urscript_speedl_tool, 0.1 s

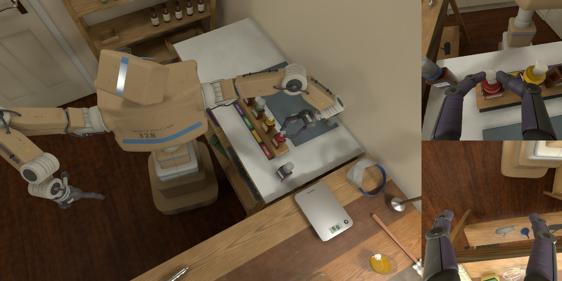R -523 960 191, 0 100 0, 97 0 25, 126, tips 0 -74 146, 0 74 147. L 329 980 512, -77 59 -25, -31 0 95, 13, tips 0 14 145, 0 -16 146. Base. Camera 1145, -1 90 43, 100 1 0

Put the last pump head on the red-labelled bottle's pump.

speedl(in_tool([0.000, -0.004, 0.001, 0.00, 0.00, 0.00]), a=5) # right
rq_move(0) # right
set_thumb([0.000, 0.000, 0.000]) # right
set_index([0.000, 0.000, 0.000]) # right
speedl(in_tool([-0.012, 0.003, 0.012, 0.00, 0.00, 0.00]), a=5) # left
rq_move(255) # left
set_thumb([0.000, 0.000, 0.000]) # left
set_index([0.000, 0.000, 0.000]) # left
set_base([0.000, 0.000, 0.00])
